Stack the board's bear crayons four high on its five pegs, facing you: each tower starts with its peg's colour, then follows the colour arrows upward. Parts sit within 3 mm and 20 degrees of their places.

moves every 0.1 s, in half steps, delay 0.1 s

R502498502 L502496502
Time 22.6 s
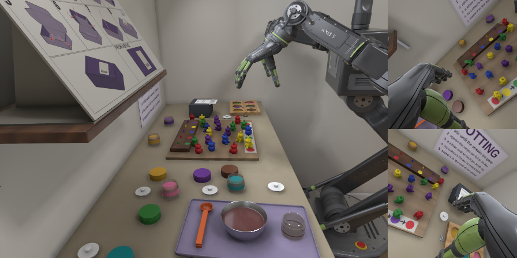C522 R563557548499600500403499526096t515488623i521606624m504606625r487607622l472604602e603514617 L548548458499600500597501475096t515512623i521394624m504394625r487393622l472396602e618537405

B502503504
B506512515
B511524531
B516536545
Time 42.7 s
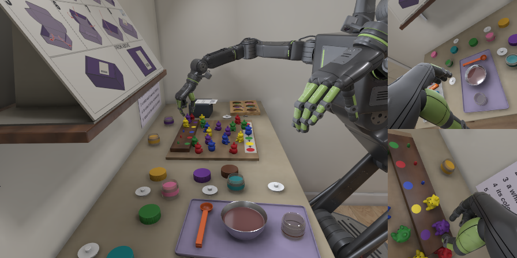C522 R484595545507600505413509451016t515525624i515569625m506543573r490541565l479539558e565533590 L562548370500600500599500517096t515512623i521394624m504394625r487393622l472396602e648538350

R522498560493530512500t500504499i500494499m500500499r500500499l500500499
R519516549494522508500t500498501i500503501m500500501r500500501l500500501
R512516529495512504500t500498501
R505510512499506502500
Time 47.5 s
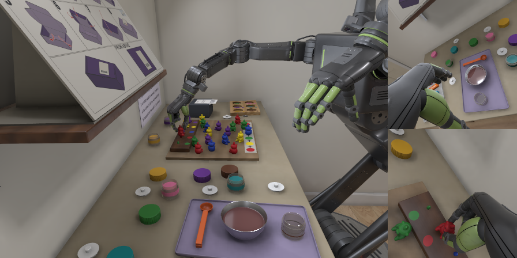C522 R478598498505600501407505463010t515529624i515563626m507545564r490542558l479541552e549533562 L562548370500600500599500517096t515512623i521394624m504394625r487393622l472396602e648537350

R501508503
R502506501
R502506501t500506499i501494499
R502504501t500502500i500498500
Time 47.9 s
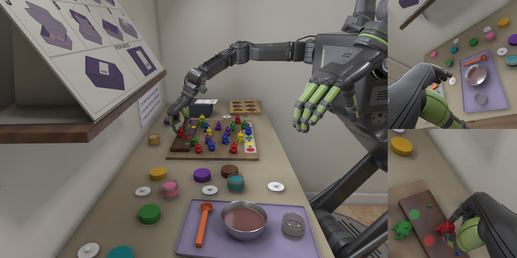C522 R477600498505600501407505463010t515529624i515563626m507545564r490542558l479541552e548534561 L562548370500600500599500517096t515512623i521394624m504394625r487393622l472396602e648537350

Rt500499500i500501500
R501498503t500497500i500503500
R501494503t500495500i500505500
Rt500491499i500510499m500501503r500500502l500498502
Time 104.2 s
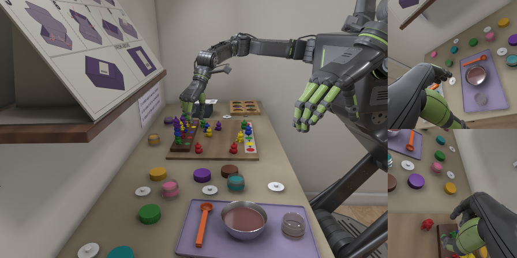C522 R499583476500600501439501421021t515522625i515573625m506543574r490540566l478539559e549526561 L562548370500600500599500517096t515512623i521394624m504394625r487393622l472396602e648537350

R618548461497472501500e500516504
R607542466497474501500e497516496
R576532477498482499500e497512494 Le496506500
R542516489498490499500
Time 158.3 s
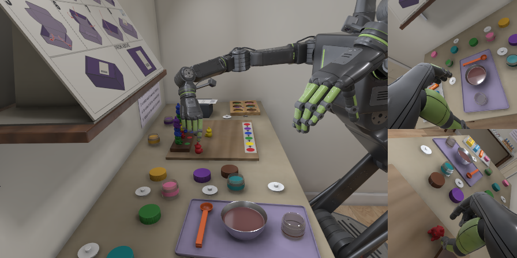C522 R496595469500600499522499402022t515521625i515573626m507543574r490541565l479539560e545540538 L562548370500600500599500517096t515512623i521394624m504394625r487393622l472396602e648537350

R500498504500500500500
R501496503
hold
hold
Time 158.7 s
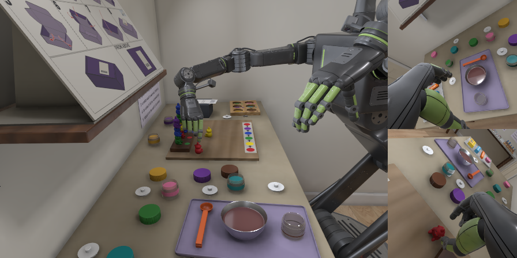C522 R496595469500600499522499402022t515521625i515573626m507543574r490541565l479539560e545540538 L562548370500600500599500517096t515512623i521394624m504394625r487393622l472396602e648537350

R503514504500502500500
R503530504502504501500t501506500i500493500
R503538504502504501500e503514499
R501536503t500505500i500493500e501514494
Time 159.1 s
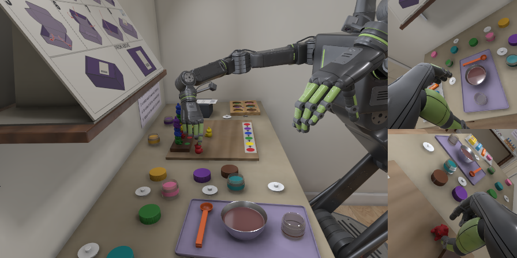C522 R496600469500600500520500402018t515523625i515570626m507543574r490541565l479539560e545542538 L562548370500600500599500517096t515512623i521394624m504394625r487393622l472396602e648537350

R501528503t500505500i500493500e502514492
R502518501t499504500i500493500
Rt500505500i501493500
Rt500503499i501495498
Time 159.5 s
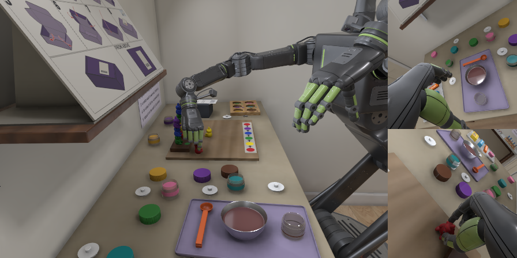C522 R496605469500600500520500402011t515528625i515563626m507543574r490541565l479539560e545544537 L562548370499600500599500517096t515512623i521394624m504394625r487393622l472396602e648537350

Rt501508498i501492497m500500498r500500498l500500498
Rm500500497r500500497
Rt501510498i501491498l501500497
Rt501509498m500500497r500500497
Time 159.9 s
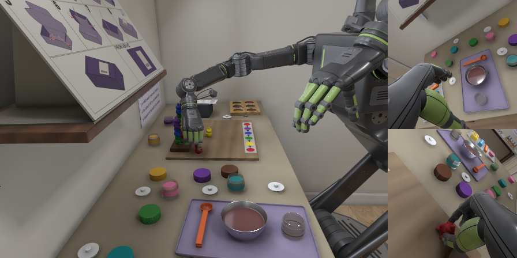C522 R496605469500600500520500402010t515528625i515562626m507544572r490541563l479539558e545545537 L562548370500600500599500517096t515512623i521394624m504394625r487393622l472396602e648537350

Rm500500497r500500497l501500498
R501492503
R500480504500504500500m500500497r500500497l500500498
R494452508500516500500
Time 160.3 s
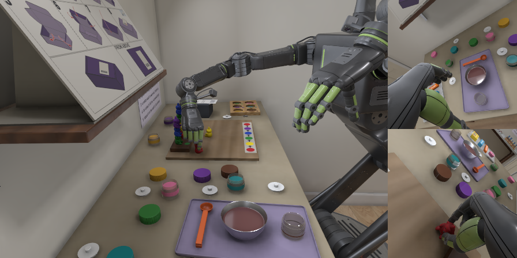C522 R496605469500600500520500402010t515528625i515561626m507544569r490540561l479539556e545544537 L562548370500600500599500517096t515512623i521394624m504394625r487393622l472396602e648537350

R485428515500532500500m500500497r500501498l500500498
R474414523501550498500e504438543
R464408528501564498500e503428540
R459406530501572498500m500501498r500501499l500501499e509424534
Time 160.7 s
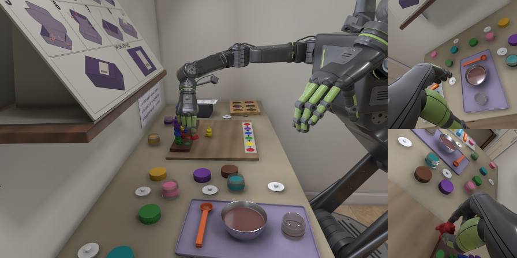C522 R491590472501600501491501400010t515528625i515561626m507544566r490541558l479540553e545536545 L562548370500600500599500517096t515512623i521394624m504394625r487393622l472396602e648537350

R461410531499574497500e510424524
R461420531499574497500e514426512
R461436531501574498500
R462462529502572496500
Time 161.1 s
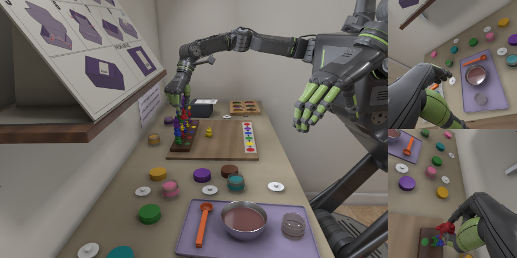C522 R482572479503600501441502419010t515528625i515561626m507545564r490542558l478540553e547519551 L562548370500600500599500517096t515512623i521394624m504394625r487393622l472396602e648537350

R466484525499564497500
R476502519498546499500
R489510512500526500500
R496508507500510500500
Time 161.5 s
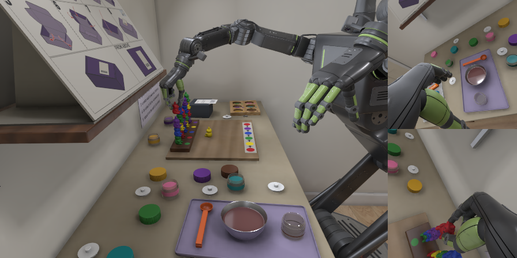C522 R476570483505600499413504450010t515528625i515561626m507545564r490542558l478541553e549511548 L562548370500600500599500517096t515512623i521394624m504394625r487393622l472396602e648538350

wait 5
R504498502
hold
hold
hold
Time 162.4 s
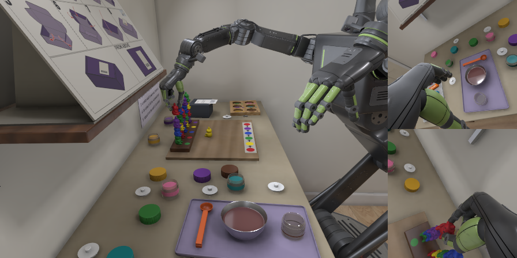C522 R476571483505600499413504451010t515528625i515561626m507545564r490542558l478541553e549511548 L562548370500600500599500517096t515512623i521394624m504394625r487393622l472396602e648538350

R502500501501500498500
R503504499506500497500
R504506497
R503508499
R501508503
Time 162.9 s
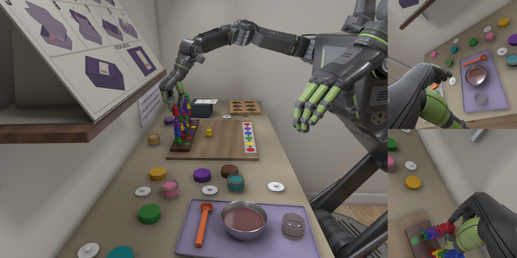C522 R476572483506600502413506451010t515528625i515561626m507545564r490542558l478541553e549512546 L562548370500600500599500517096t515512623i521394624m504394625r487393622l472396602e648538350

R503508504e497500494
R503508504e498498495
R502506501
R502504501t500505499i500496499
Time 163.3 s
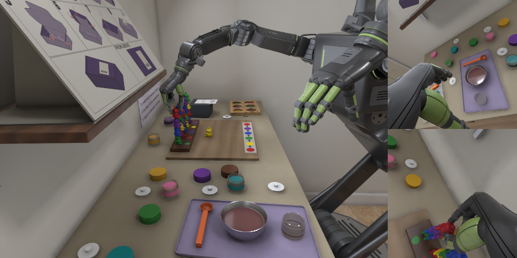C522 R476574483506600502413506451010t515528625i515561626m507545564r490542558l478541553e549512546 L562548370499600500599501517096t515512623i521394624m504394625r487393622l472396602e648537350

R502502501t499500500i500499500
Rt500498500i500502500
R503494504t500496500i499504500
R503492504t501490499i500513499m500500502r500500502l500500502
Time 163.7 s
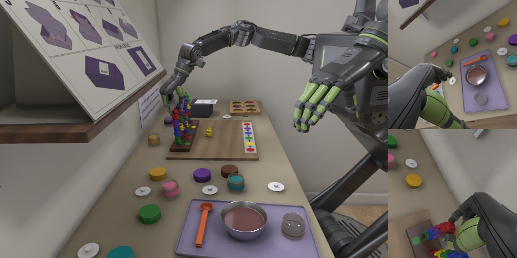C522 R476575482506600502413506451012t515527625i515562626m507545564r490542558l478541553e548512545 L562548370500600500599500517096t515512623i521394624m504394625r487393622l472396602e648537350

Rt500493499i500510499m500499505r500499504l500499504
Rt500497500m499500504
Rt500501500i500501500m499499507l500500503
Rr500500502l500500502
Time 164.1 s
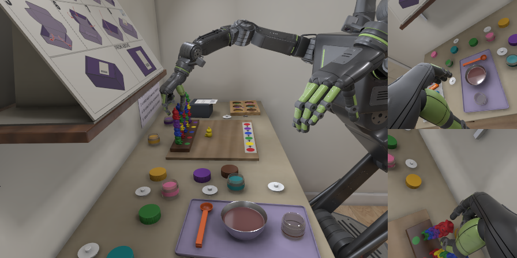C522 R476574483506600502413506451024t515519624i515573625m507544568r490541561l478540556e549512546 L562548370500600500599500517096t515512623i521394624m504394625r487393622l472396602e648537350

Rm500500502r500500502
R502492501m500500502l501500502
R502484501i500499500r500500502
R503466504500498500500r500500502l501500501
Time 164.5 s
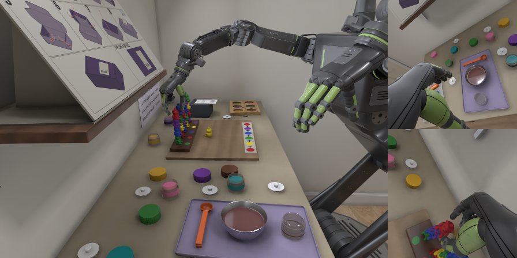C522 R476574483506600502413507451023t515521624i515573625m506544572r490541563l478540558e549512546 L562548370500600500599500517096t515512623i521394624m504394625r487393622l472396602e648537350

R506444506500494500500m500500501l500499501
R521440516500482500500r500499502
R544458533499464502500
R562496549498446504500e518508589
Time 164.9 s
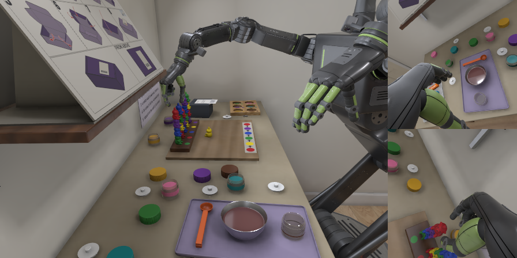C522 R478564484506600503416507446022t515521624i515573625m506543574r490541565l479539560e550509548 L562548370500600500599500517096t515512623i521394624m504394625r487393622l472396602e648537350

R575536559496434503500e520534602
R581566561496426503500e519560599
R583578561496424503500e522572589
R580580559496430500500e521572570
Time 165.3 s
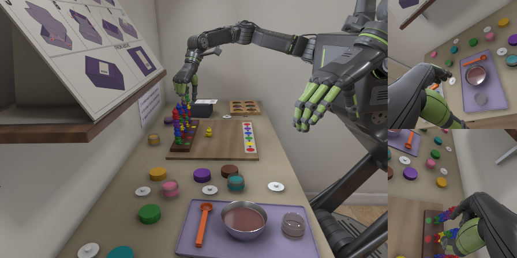C522 R492570495502600503449503414022t515521624i515573625m506543574r490540566l478539560e554515569 L562548370499600500599501517096t515512623i521394624m504394625r487393622l472396602e648537350

R572580552496438500500e519566553
R554578538496452500500e515556535
R532572522498472499500e504544514
R515558510e499530502
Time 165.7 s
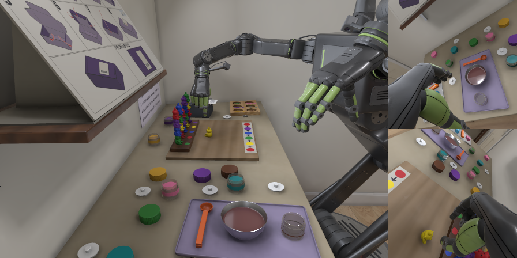C522 R506586505499600500491500400022t515521624i515573625m506543574r490540566l478539560e558528581 L562548370499600500599501517096t515512623i521394624m504394625r487393622l472396602e648537350

R504536505500498500500e498516499
R502516501
R502504501
hold
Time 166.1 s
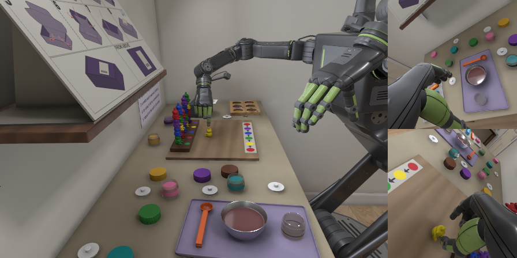C522 R507595507500600500496500400022t515521624i515573625m506543574r490540566l478539560e558533581 L562548370500600500599500517096t515512623i521394624m504394625r487393622l472396602e648537350

hold
hold
R502514501
R502528501t500504500i500495500
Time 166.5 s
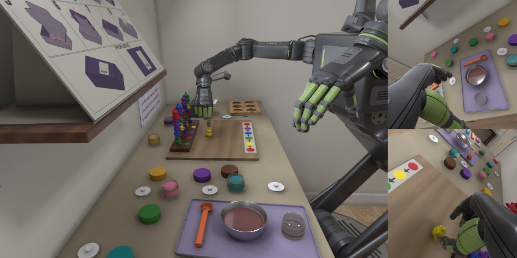C522 R508597507500600500496500400022t515521624i515573625m506543574r490540566l478539560e558533581 L562548370500600500599500517096t515512623i521394624m504394625r487393622l472396602e648537350

R502536501
R502534501t500504500i500495500
R504528502t500504500i500495500
R504518502i500495500
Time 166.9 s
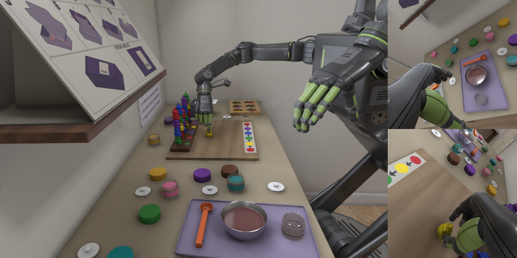C522 R508604506500600500496500400016t516525624i515568626m506543574r490540566l478539560e557536581 L562548370500600500599500517096t515512623i521394624m504394625r487393622l472396602e648537350

Rt500503500i500495500
Rt499504500i500494500
Ri500494500
Rt499500500i500498499
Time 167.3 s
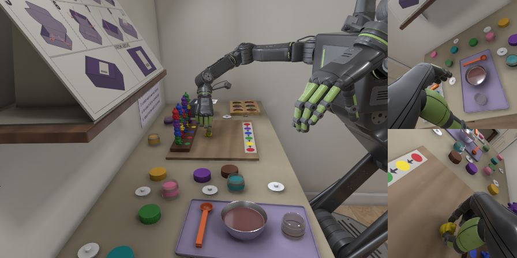C522 R508605506500600500496500400010t515528624i515563626m506543574r490540566l478539560e557538581 L562548370500600500599500517096t515512623i521394624m504394625r487393622l472396602e648537350

Rt501504499i501495498m500500499r500500499l501500499
Rt501507498i501493497m500500497r500500497l501500497
Rt501508498
R499492502500504500500t501508498m500500497r500500497l501500497
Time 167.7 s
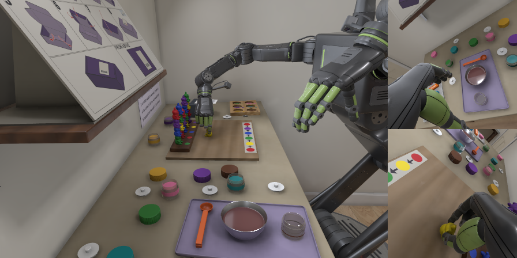C522 R508605506500600500496500400009t515528624i516561625m506544572r490540564l479539558e557538581 L562548370500600500599500517096t515512623i521394624m504394625r487393622l472396602e648537350

R496484503500512500500m500500497r500500497l501500497
R488468505500532500500m500500497e508470511
R480452507500552500500m500500497r500500497l500500498e512452516
R476442507500564500500e515440515
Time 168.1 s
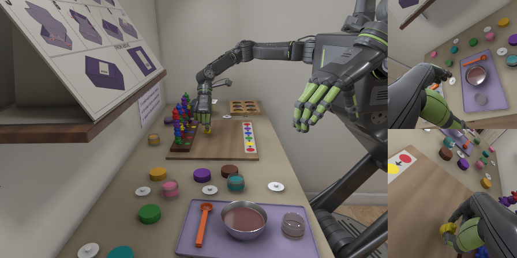C522 R506601507500600500479500402008t516529624i515561625m506544569r491540561l480539555e558535582 L562548370500600500599500517096t515512623i521394624m504394625r487393622l472396602e648537350

R475442509500570500500t500506499m500500497r499501498l500501499e514432508
R475442509500574500500
R474442506500574500500
R474440506500574500500m500501498r500501499l500501499e501454485
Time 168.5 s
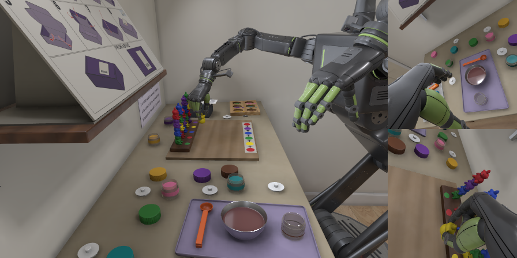C522 R500589508500600501434500425009t515529624i515561625m506544566r490540559l479540554e561521583 L562548370500600500599500517096t515512623i521394624m504394625r487393622l472396602e648537350

R473440508501578498500
R470440509500580500500
R468438508500582500500r500501499l500501499
R470446509500582500500
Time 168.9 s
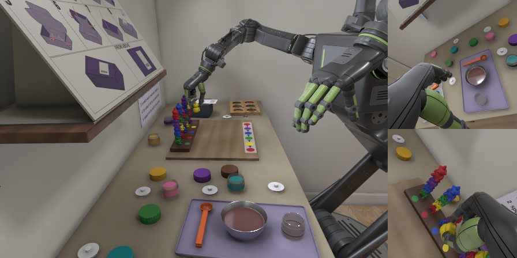C522 R494577510500600500404501473009t515529624i515561625m506545564r490541558l479541553e560511578 L562548370500600500599500517096t515512623i521394624m504394625r487393622l472396602e648537350

R471456507500580500500e481462433
R471474507501580498500e477470424
R470486509501580498500e473486420
R470496509500580500500e472498417
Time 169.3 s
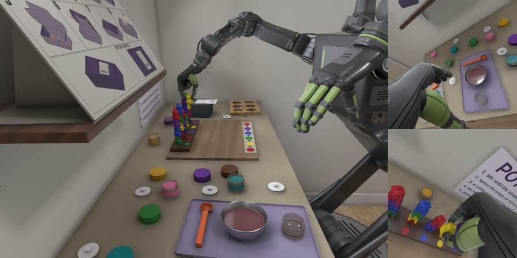C522 R487569511501600500405501532009t515529624i515561625m506545564r490542558l478542552e557504565 L562548370500600500599500517096t515512623i521394624m504394625r487393622l472396602e648537350

R470500509502578501500
R474498506502572501500
R478498507500564500500
R486502506500546500500
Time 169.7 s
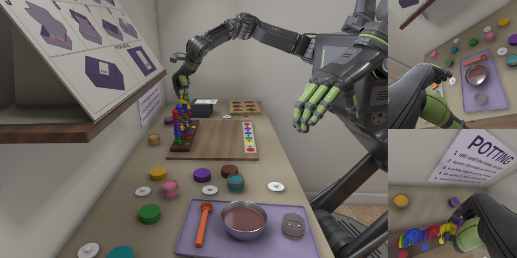C522 R481569512501600500437501577009t515529624i515561625m506545564r490542558l478542552e551506548 L562548370500600500599500517096t515512623i521394624m504394625r487393622l472396602e648537350

R493510505500526500500
R498508504500512500500
hold
R501498503
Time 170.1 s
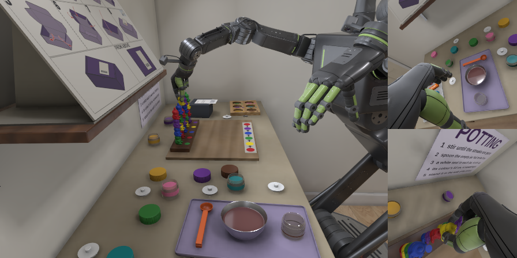C522 R479571513502600499452502588009t515529624i515561625m506545564r490542558l478542552e549510540 L562548370500600500599500517096t515512623i521394624m504394625r487393622l472396602e648537350

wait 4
R501498503
hold
hold
hold
R502500501
R503500499503498499500
R505502498503496499500
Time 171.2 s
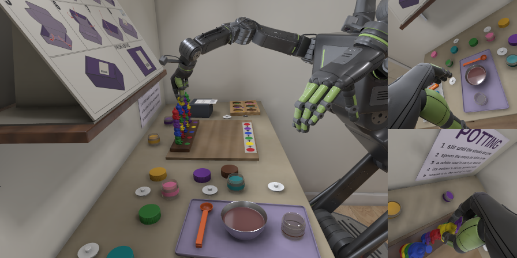C522 R479571513502600499452502588009t515529624i515561625m506545564r490542558l478542552e549510540 L562548370500600500599500517096t515512623i521394624m504394625r487393622l472396602e648537350

R505504498503496499500
R504504502
R501506503
R501508503
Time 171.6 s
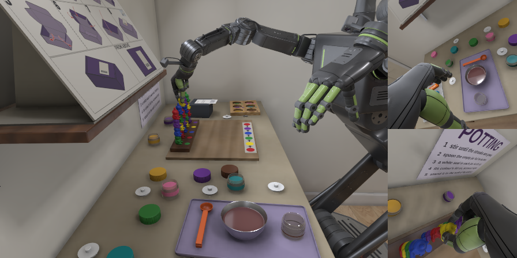C522 R479572512503600501450500586009t515529624i515561625m506545564r490542558l478542552e549510539 L562548370500600500599500517096t515512623i521394624m504394625r487393622l472396602e648537350

R502510501t501507498i501494499
R504508502
R503506504
R503504504t500502500i500497499
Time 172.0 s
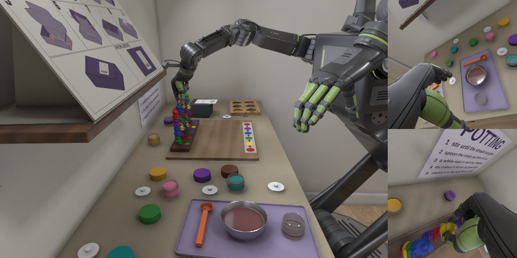C522 R479574512503600501450500586009t516530624i516562626m506545564r490542558l478542552e548512539 L562548370500600500599500517096t515512623i521394624m504394625r487393622l472396602e648537350

Rt500499500i500500499
Rt500496500i500502499
R501494503t500495500i500504500
R501492503t500491500i500510500m500499503r500500502l500499502
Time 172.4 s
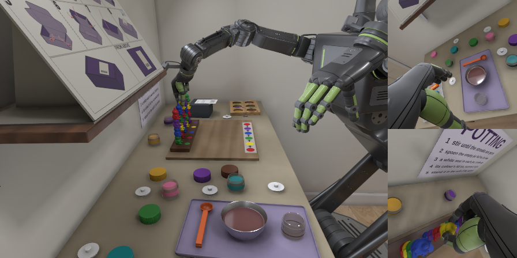C522 R479575512503600501450500586011t516528624i515563625m506545564r490542558l478542552e548512539 L562548370500600500599500517096t515512623i521394624m504394625r487393622l472396602e648537350

Rt499495500m500498504r500498503l500498504
Ri500506500m500500503r500499506l500500503
Rm500500506l500500503
Rm500500506r500500504l500500503
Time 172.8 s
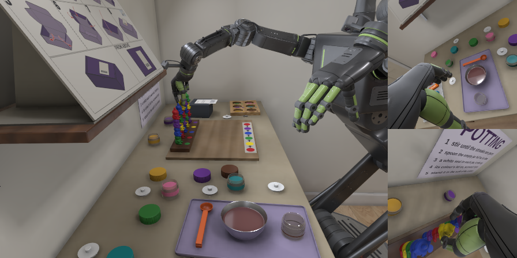C522 R479574512503600501450500586022t515521624i515572625m506543568r490540561l478540555e548512539 L562548370500600500599500517096t515512623i521394624m504394625r487393622l472396602e648537350

R504492502l500500502
R504484502m500500503r500500502
R515462515500498500500l501499502e513470518
R533440531500496500500t500497500i499503500e522450544
